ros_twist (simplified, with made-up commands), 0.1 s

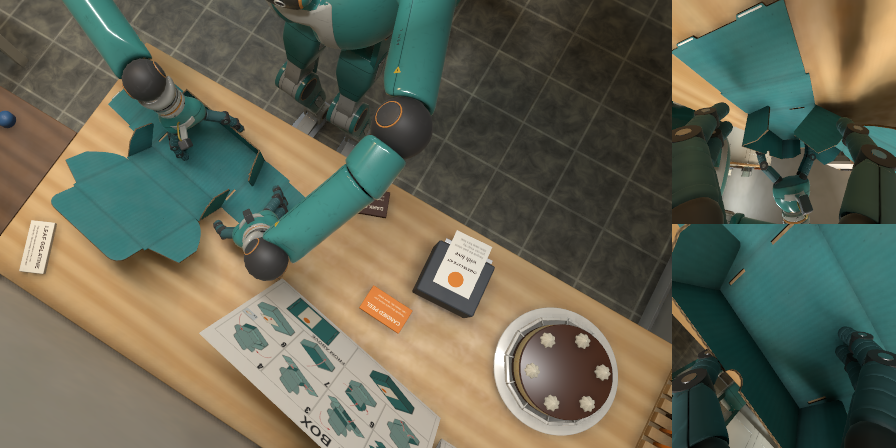R 450 0 36, -7 27 -96, 78 -58 -22, 118, tips 0 -68 145, 12 67 147, -12 67 147. L 530 170 65, -29 -53 -80, 88 -47 -1, 119, tips 0 69 145, 12 -67 147, -12 -67 147. Base. Camera 636 465 1105, -17 -13 -98, -57 82 -1

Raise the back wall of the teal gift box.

right_twist: {linear: {x: 0.000, y: 0.000, z: 0.000}, angular: {x: 0.00, y: 0.00, z: 0.00}}
right_gripper: {position: 0.103}
right_thumb: {thumb_x: 0.000, thumb_y: 0.000, thumb_z: 0.000}
right_index: {index_x: 0.000, index_y: 0.000, index_z: 0.000}
right_middle: {middle_x: 0.000, middle_y: 0.000, middle_z: 0.000}
left_twist: {linear: {x: 0.023, y: -0.063, z: -0.070}, angular: {x: -0.22, y: 0.31, z: 0.57}}
left_gripper: {position: 0.126}
left_thumb: {thumb_x: 0.000, thumb_y: 0.028, thumb_z: 0.000}
left_index: {index_x: 0.000, index_y: -0.030, index_z: 0.000}
left_middle: {middle_x: 0.000, middle_y: -0.040, middle_z: -0.001}
cmd_vel: {linear: {x: 0.000, y: 0.000}, angular: {z: 0.00}}
